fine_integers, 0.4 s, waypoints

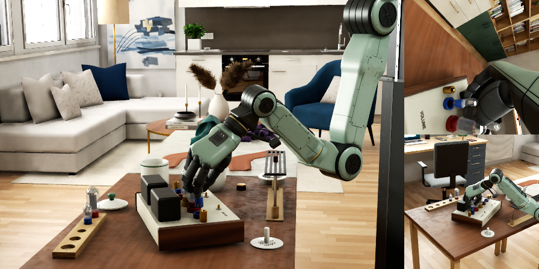R 608 15 138, 17 -45 -87, 92 40 -2, 15, tips 19 38 148, 31 71 150, 8 73 150, -13 52 67. Base. Camera 1220 1371 548, -41 -89 -18, -91 42 -1
60760,1471,13760,14769,22640,-4105,1484,1896,3795,14840,3101,7127,15027,784,7252,14971,-1346,5219,6727,0,0,0

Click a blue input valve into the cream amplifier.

60773,1461,11534,14768,22645,-4091,32,2121,5771,14184,2892,6052,14662,732,6382,14603,-1345,5227,6729,1,0,-1
